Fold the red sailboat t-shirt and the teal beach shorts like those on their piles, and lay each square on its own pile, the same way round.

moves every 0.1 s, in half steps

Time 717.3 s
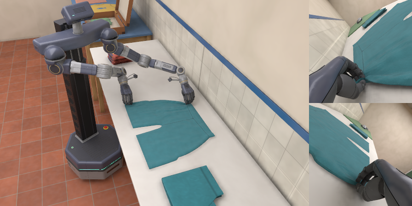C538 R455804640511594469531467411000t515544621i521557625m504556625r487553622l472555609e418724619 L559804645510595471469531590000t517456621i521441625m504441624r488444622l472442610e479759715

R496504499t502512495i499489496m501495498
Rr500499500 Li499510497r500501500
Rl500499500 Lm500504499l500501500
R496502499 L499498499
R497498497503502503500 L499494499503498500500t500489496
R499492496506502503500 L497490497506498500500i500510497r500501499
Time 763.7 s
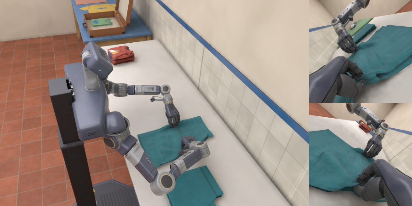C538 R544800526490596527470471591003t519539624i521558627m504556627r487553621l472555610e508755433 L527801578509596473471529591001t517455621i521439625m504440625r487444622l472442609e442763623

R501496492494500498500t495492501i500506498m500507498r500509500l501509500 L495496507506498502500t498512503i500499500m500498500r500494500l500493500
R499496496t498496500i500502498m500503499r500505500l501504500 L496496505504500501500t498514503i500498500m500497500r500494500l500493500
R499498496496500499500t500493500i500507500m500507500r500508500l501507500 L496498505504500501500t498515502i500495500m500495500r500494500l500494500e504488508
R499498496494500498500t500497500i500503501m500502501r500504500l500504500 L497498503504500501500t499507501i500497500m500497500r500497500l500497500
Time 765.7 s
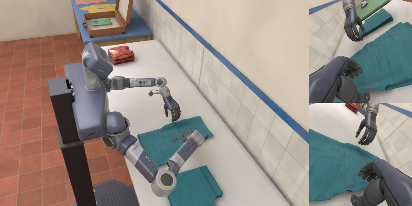C538 R545786521496599512501488599051t515514624i521580625m504580625r487581621l472583609e509742424 L525786581504599488440512579052t515487624i521420625m504419625r487419622l472417609e437754631

R494492494493522502500t500497500i500502500m500503500r500502500l500502500e500472487 L495490496505476504500m500498500l500498500
R494492494495522502500t500497500i500503500r500503500l500502500e498474487 L494492498505478504500t500503500i500497500m500497500r500497500l500498500
R495494492495522502500m500502500l500502500e498480489 L494494498504480506500
R495496492494520500500t500498500i500502500m500502500r500502500l500502500 L493496495502480505500i500498500m500498500r500498500l501498500
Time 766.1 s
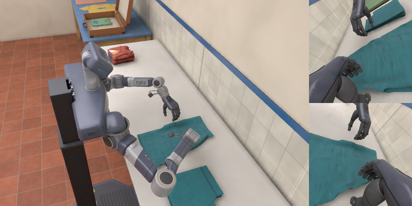C538 R544785519496600508518493598057t515511624i521583625m504583625r487584621l472586609e508736420 L524785580502600492427507568058t514490624i521417625m504417625r487416622l472414609e436752632

R494498494496516501500 L493498495503482503500
R496498494496514501500 L495498496503486503500
L496498499502492501500
R498498499500504500500
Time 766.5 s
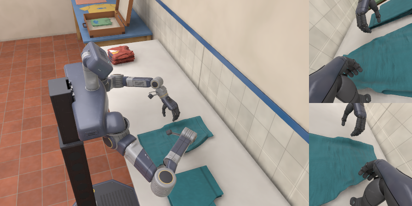C538 R543785518497600505528496596059t515510624i521584625m504584625r487584621l472587609e508733419 L523784580500600494420504560059t514490624i521416625m504416625r487415622l473413609e435752633

hold
hold
R498500499
hold
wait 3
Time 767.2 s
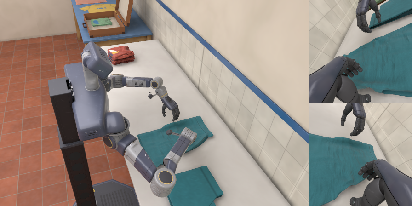C538 R543785518497600505529496596059t515510624i521584625m504584625r487584621l472587609e508734419 L523784580501600494420504560059t514490624i521416625m504416625r487415622l473413609e435752633

R495498502500504500500t500499500i500501500m500501500r500501500l501501500 L497500497499494502500t501501500m500499500
R494498506499510502500t500498500i500502500m500502500r500502500 L498500493499490502500t501502500i500499500r500499500l500499500
R493500508501514503500 L497500490497486501500t500502500m500499500
R491500507501514503500t500498500i500502500r501502500l500501500 L497500490497484501500t500502500i500498500m500498500r500498500l500499500
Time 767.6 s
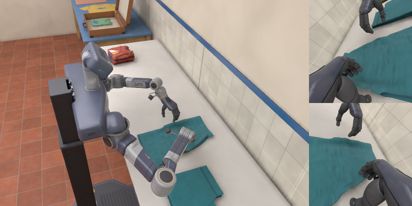C538 R542785519496600506536496593063t515508624i521586625m504586625r487586621l473588609e508733419 L523785578500600492415504553062t515492624i521415625m504415625r487414622l473411609e435752633

R491500507501516503500m500501500 L497500490497484501500e500498500
R491500507501518503500t500498500i500502500m500502500r500502500l500501500 L498500489498484499500t500502500i500498500m500498500r500498500l500499500
R493502508501518503500l500501500e505494504 L498502489498482499500
R490502509501518503500t500498500i500502500m500502500r500502500l500502500e507492505 L498502489497480501500t500502500i500498500m500498500r500498500l500498499
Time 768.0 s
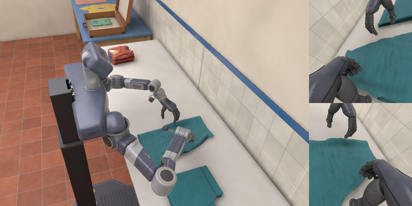C538 R541785521494600508549496587066t515506624i521588625m504588625r487588621l472590609e508732420 L523785576501600491409505541066t515494624i521413625m504413625r487412622l473411609e434753632

R492502510501520503500e506500506 L500502489497480501500
R493504508501522503500t500498500i500502500m500502500r500502500l500502499 L497504490497478503500t500502500i500498500m500498500r500498500l500497499
R491506507501522503500 L497506490497478503500l499496499
R491506507501522503500t500498500i500502500m500502500r500502500 L498506489497478501500t500502500i500498500m500498500r500498500l499496499
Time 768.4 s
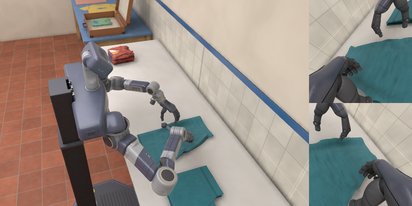C538 R539786523494599510562496578070t515504625i521590625m504590625r488590621l473589609e509734421 L523786574501599488403504525070t515495624i521411625m504411625r487410622l473409609e435755631

R493506508501522503500l499504499 L497506490497478501500t500502500
R494506506501524503500t500498500i500502500m500502500r500502500l499505498 L497508490497478501500t500503500i500498500m500498500r500498500l500498499
R492508505501524503500 L498508493497478501500t500502500
R494510504501522503500t500498500i500502500m500502500r500502500l500504499 L498508493497476501500t500502500i500498500m500498500r500498500l500497499
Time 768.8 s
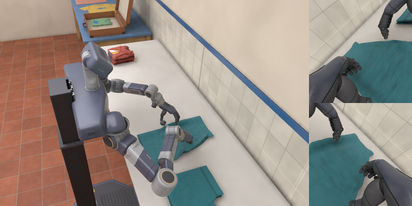C538 R538788525494599512575497566074t515502625i522592625m504592625r488592621l473591609e509739423 L523788572502599487400503508074t515498624i521409625m504409625r487408622l473409609e436758628

R494512504501522504500e504518512 L498510495497476501500e505512491
R494512504501522504500t500498500i499502500m500502500r500502500l500504498e505518515 L498512495497478503500t500502500i499498500m500498500r500498500
R497510503501522503500l500502499e502522513 L498512495497480503500l500498499
R497512501501522503500t500498500i500502500m500502500r500502500l500502499e500522513 L499512497497480501500t500502500i500498500m501498500r500498500l500498499
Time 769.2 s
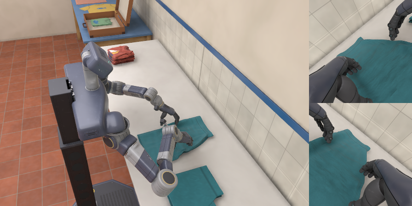C538 R538791526493599514585499552078t515500625i521594626m503594625r487594621l473595607e510743426 L523791571502599484400501491078t515500624i521407625m504407625r487406622l473406607e437761626

R496512501501520503500 L498512499497480501500
R496514501501518503500 L496514499497480501500m500499500
R498518499501512503500 L499518497498486499500
R498522499500506500500 L498522499
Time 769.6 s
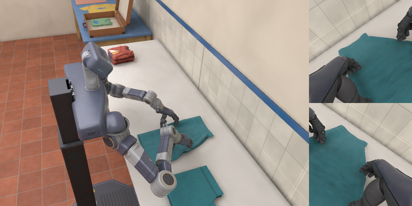C538 R538795526493598516591500542080t514499624i521595626m503595625r487595621l473596606e509748428 L523795570504598483402500479080t515501624i521405625m504405625r487405622l473406607e436765623

R498530499 L497530501500498500500
R498536499 L498536499
R498536499500500500500 L498536499
R498530499e495510502 L498530499
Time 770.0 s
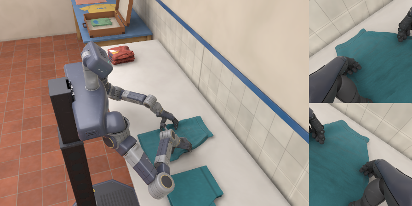C538 R538802526493599515591500541080t514499624i521595626m503595625r487595621l473596606e506752428 L523802571504598483402500478081t515501624i521405625m504405625r487405622l473406607e433769621

R498518499 L497518501
Rm501500500
Lm500500501r501500500
Rm500500501
R497504501m500501501
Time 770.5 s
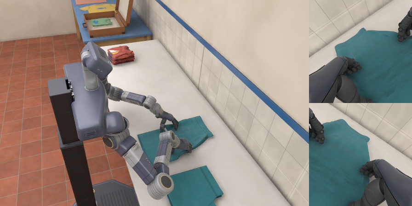C538 R538803526494599516591499541080t515499625i521595626m504594625r488595621l473596606e506753428 L523803571505598483402501478081t515501624i521405625m504405625r488405622l473406607e432769620

R497504501501500498500 L498506499501500498500
R497506501501500496500m500500501r500497500l500498501 L498506499501500496500r500503500l499500500
R496506501501500496500t500509501i500496501m500497501r500494500l500495502 L498506499501500498500t500491501i500505501m500502500r500506500l500503501
Rt501518501i500491501m500495500l500495502 Lt500482501i500509501m500505500
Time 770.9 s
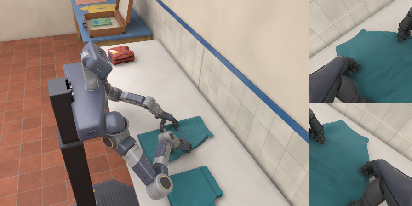C538 R538803526497599517591496541080t515499624i521594626m504594625r488592621l472594607e505754428 L523803571507598484402504478080t515501624i521407626m504406625r488408622l473408608e431770620

Rt501528500i499487501m500492500 Lt501473500i499513501m500507500
Rt501527499i499489500r500498500l500498501 L500508500501500498500t501473499i499511500m500507500r500503500l499500500
Rt501522497i500491499m500492499r500496500l500496501 Lt501477497i500510499m500508499r500505500l499501500
R503506499501500498500t500515496i500490498m500488499r500489500l500490501 Lt500484496i500510498m500511499r500511500l499508500
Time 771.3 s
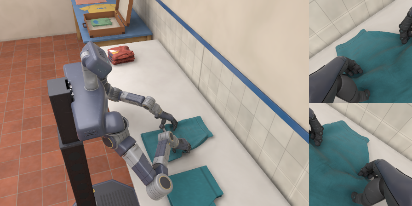C538 R537803526496599517591496541044t517524624i520580626m504587625r488588621l472590609e505754428 L523803570507598484402504479045t517477624i520421626m504413625r488412622l473413610e431770620

Rt499507498i500491498m500486499r500485500l500485500 Lt499492497i500509498m500513499r499515500l499512499
Rt499501500r500488500l499491500 Lt499499499m500510500l499508499
R496504499500500500500t499494501i500501500m500496500r500496500l500497500 L494504498500500500500t499505501i500499500m500503500r500505500
Rt499490502i500505501m500500501r500502500l500503500 Lt499510502i500494501m500499501r500499500l500497500
